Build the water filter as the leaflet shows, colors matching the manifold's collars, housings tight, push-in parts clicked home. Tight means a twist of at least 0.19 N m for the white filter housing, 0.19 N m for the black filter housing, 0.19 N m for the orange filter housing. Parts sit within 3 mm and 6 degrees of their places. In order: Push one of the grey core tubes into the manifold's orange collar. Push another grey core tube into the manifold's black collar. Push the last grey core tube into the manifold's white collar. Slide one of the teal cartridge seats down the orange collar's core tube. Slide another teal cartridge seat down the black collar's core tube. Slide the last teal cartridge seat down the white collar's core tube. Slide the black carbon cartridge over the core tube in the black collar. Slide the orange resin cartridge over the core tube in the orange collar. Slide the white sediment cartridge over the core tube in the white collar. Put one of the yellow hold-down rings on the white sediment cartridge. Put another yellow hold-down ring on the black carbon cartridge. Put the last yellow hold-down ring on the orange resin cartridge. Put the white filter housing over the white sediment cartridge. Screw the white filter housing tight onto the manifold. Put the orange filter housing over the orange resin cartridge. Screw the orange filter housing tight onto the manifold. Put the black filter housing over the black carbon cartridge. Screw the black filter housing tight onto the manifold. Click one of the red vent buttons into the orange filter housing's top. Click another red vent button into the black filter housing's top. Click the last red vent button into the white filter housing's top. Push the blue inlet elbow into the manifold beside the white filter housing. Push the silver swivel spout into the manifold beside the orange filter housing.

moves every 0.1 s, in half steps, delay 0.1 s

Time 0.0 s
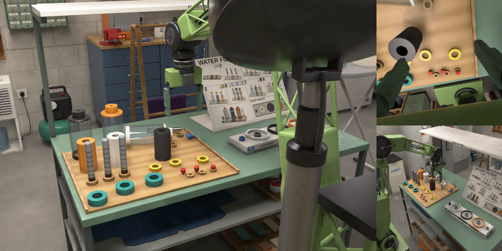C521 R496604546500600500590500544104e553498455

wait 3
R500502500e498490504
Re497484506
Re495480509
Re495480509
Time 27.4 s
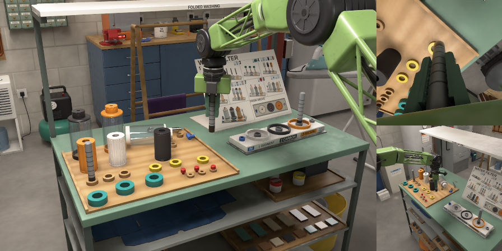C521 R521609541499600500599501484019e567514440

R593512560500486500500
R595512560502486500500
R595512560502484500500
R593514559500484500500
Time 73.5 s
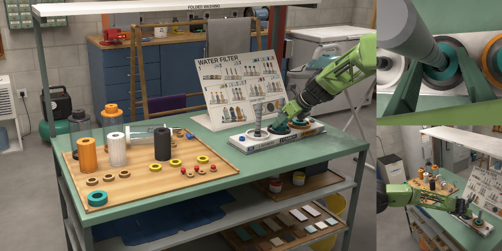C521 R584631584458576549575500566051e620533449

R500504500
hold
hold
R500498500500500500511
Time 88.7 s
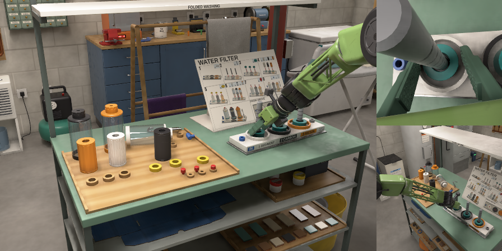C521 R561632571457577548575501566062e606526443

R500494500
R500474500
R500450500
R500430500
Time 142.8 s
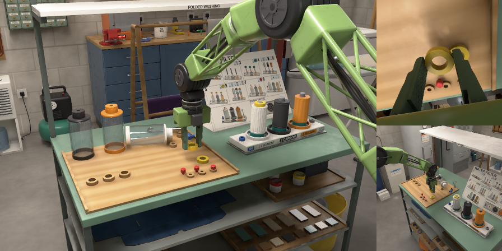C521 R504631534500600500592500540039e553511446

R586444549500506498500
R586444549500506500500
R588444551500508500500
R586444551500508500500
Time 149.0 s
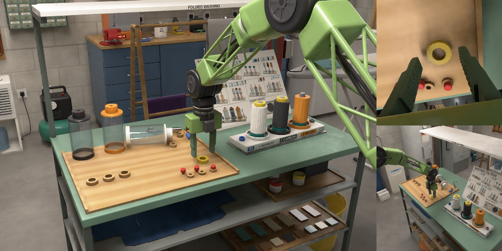C521 R511637531500600500590500544056e556509446

R502514500
R502528500498500498500
R500532500
R500526500
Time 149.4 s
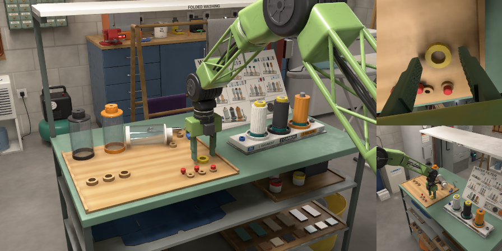C521 R511641531500600499590500544056e556510447

R500514500
hold
hold
R500500500500500500471
hold
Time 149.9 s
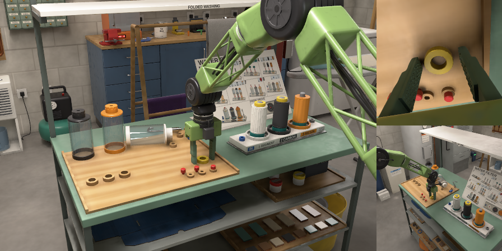C521 R511643531500600499590500544056e555512449

hold
hold
hold
hold
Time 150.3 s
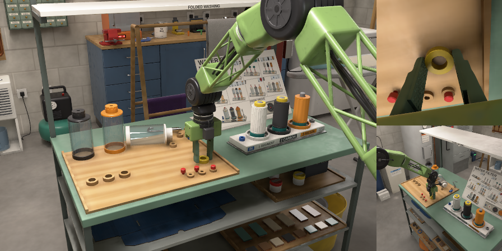C521 R511643531500600499590500544038e555512449

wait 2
R500490500
R506478501
R530460513500504500500
R555448528500508502500
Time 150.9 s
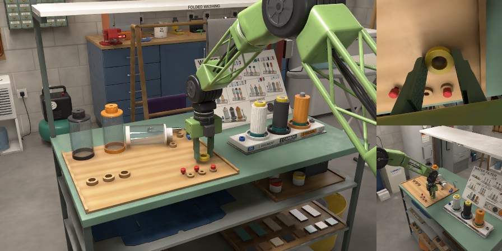C521 R512640531501600499590500543038e556511448

R572438537500512502500
R576432538500512500500
R579430540500512498500
R581432540500512498500
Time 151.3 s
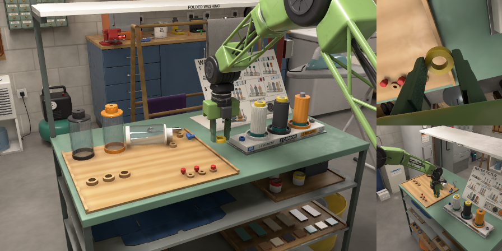C521 R530625540500600500594500535038e569504448

R579432540500512500500
R578432538500514500500
R579434540500514500500
R579434540500512500500
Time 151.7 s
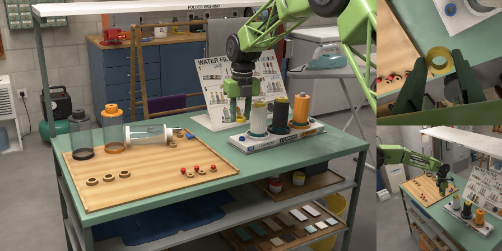C521 R547610548500600500597501525038e580501448

R580430538500512500500
R579434540500512498500
R580456550502512498500
R583482562502512500500
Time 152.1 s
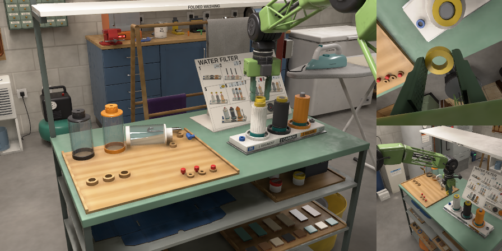C521 R561598556500600500598500518038e587499449

R586498569500514500500
R586504571500514500500
R584508573500512500500
R586508571500512500500
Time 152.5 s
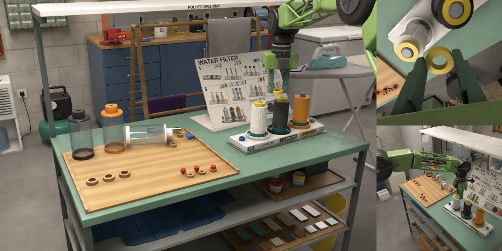C521 R580597571500600500600500508038e596507458

R584508573502512500500
R584508573502512500500
R584506572500512498500
R580510568500512498500
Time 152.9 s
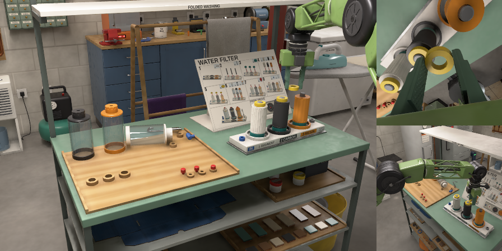C521 R600598588500600500600500498038e608525474

R557522548502510500500
R533530527
R511520511
R503508506
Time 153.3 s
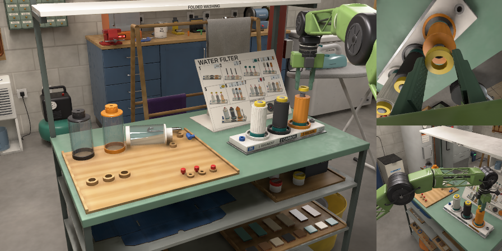C521 R609602595500600500600500493038e613533479

hold
hold
R498508498498500500500
R498514498
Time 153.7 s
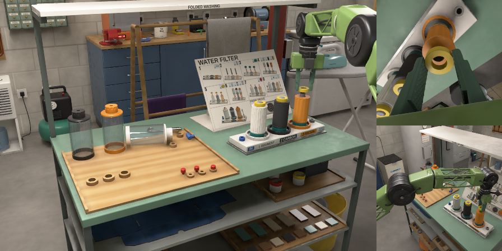C521 R609603595500600500600500493038e613534480

R498516500
R500514500
R500516500
R500516500
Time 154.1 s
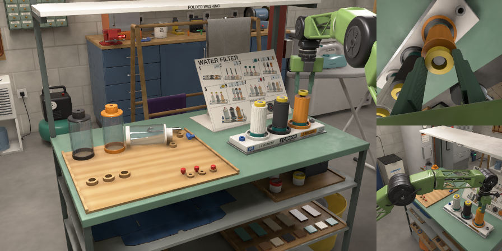C521 R609606595500600500600500493038e613535480

R500510500
hold
hold
R500500500500500500514
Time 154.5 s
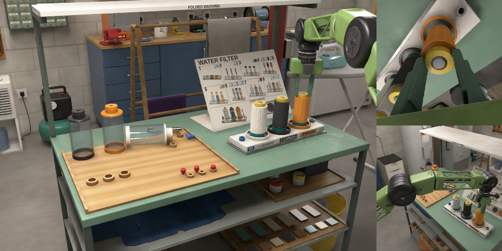C521 R609608595500600500600500493038e613535481

hold
hold
hold
R500498500
R500482500
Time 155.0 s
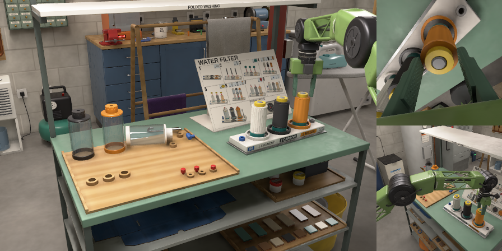C521 R609608595500600499600500493052e613535481

R496460500500498500540
R475440497504490500500
R451428493510480499500
R434422487512472501500
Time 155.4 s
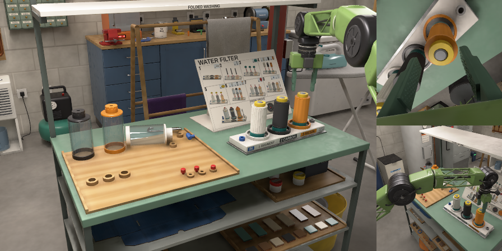C521 R607601595500600501600500497066e612534479

R428426488514468502500
R424432488514466502500
R422430488516466502500
R420442488515466504500
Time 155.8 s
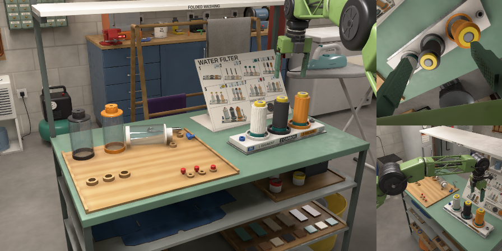C521 R589583592497599512597500522092e603519469

R418452487515466504500
R418466487515466506500
R416478485513466507500
R416494487513466509500
